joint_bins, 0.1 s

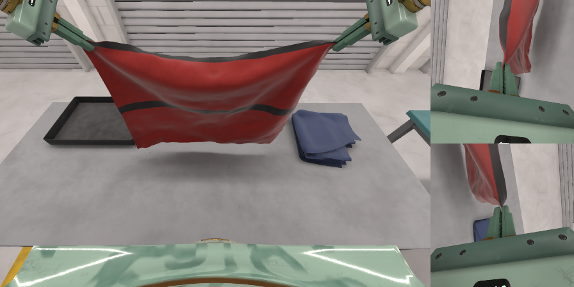R joints 77 52 -42 91 120 -113 -26, 548 -308 1297, 42 34 -84, 89 1 45, 3. L joints 91 60 -65 88 128 -96 -42, 548 317 1297, 40 -41 -82, -88 6 -47, 2. Torso joints 465. Base. Head 0 54. Camera 104 0 1492, 58 0 -81, 0 -100 0

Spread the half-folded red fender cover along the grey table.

132 121 129 117 122 129 121 0 129 121 130 117 125 129 122 1 128 128 128 128 128 128
